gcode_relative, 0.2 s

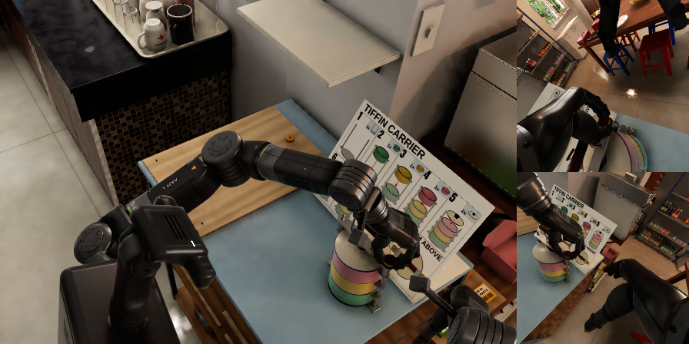R 585 -228 256, -11 27 -96, 92 39 0, 96, tips 15 -12 123, 21 106 124, 4 106 125, -13 107 122, -28 104 102. L 615 -70 203, 0 -1 -100, -81 59 -1, 17, tips 15 -29 124, 24 -59 126, 6 -64 125, -10 -43 56, -22 -42 51. Base. Camera 111 -484 1088, 30 62 -73, 90 -43 1

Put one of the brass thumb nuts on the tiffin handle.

T2 G91 G1 X-0.1 Y0.0 Z-0.5 A0.0 B0.0 C0.0 S2.2
T2 M100 (thumb) -0.7 5.5 1.2
T2 M100 (index) 0.1 -2.3 0.6
T2 M100 (middle) 0.2 -2.9 1.8
